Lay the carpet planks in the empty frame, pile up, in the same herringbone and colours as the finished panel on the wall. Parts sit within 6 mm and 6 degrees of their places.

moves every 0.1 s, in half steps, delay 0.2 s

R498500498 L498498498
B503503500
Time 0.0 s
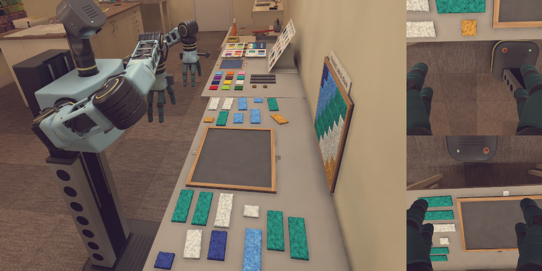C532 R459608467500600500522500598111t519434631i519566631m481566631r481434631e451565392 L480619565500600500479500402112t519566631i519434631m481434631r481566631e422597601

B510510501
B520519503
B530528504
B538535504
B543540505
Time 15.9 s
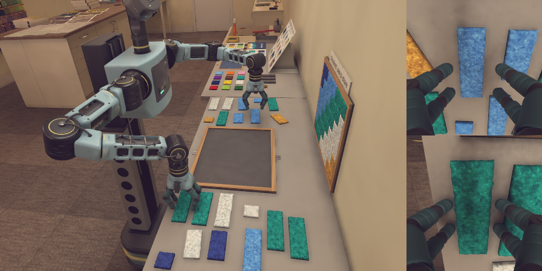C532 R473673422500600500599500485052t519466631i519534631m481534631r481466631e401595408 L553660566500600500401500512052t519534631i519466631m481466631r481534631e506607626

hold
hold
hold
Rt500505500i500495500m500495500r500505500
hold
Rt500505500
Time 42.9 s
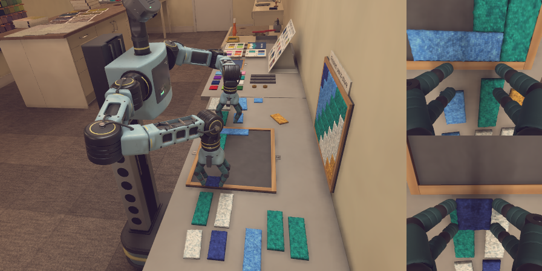C532 R498661436500600500598500482043t519471631i519530631m481529631r481470631e433596402 L519661541493600501402493516051t519534631i519466631m481466631r481534631e510615617

R560500617 L527500578502498498500
R560498617 L529500578502496498500
R562498617 L529500578e462474550
R562498617 L529498580
R562498617 L529498578499498496500
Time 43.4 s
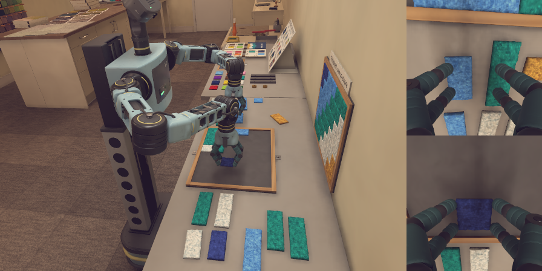C532 R514661464500600500598500482043t519471631i519530631m481529631r481470631e462595410 L527661561495600500401495514051t519534631i519466631m481466631r481534631e501611631

R560500617e594504592 L527498578
R560500615e585500598 L527498578501498496500
R562500615 L527498578502498498500
R562498615 L529498578502498498500
R562498615 L529496578500498498500
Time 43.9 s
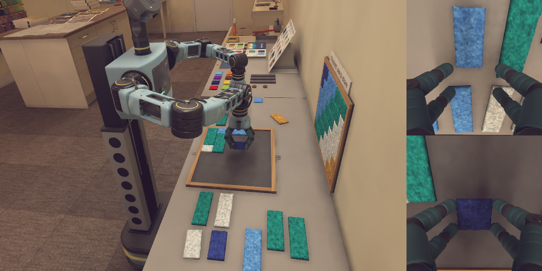C532 R526661488499600500598501482043t519471631i519530631m481529631r481470631e484596429 L533661577497600500401497512051t519534631i519466631m481466631r481534631e492606641

R562502615 L528494576499498496500
R561506611 L526494575
R552516596 L522494565501498496500
R540522574e514512599 L517496550
R524518542 L509496527502498498500
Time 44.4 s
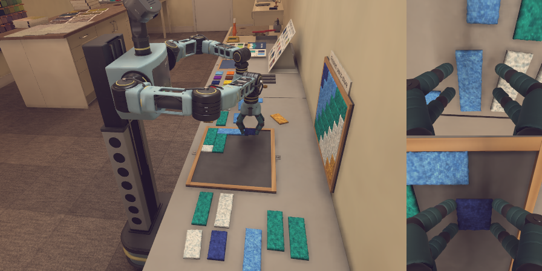C532 R542661516499600500598501482043t519471631i519530631m481529631r481470631e497598455 L540660596499600499401499511051t519534631i519466631m481466631r481534631e484602647

R511510516
L498498500
hold
hold
hold
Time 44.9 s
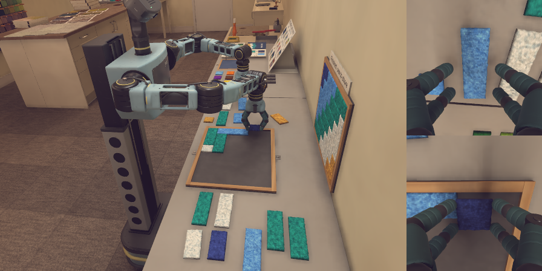C532 R548665526500600500598500482043t519471631i519530631m481529631r481470631e498600468 L543660603500600500400500510051t519534631i519466631m481466631r481534631e481601648

hold
R497498496 L497498496
R497498494 L497498494
hold
hold
hold
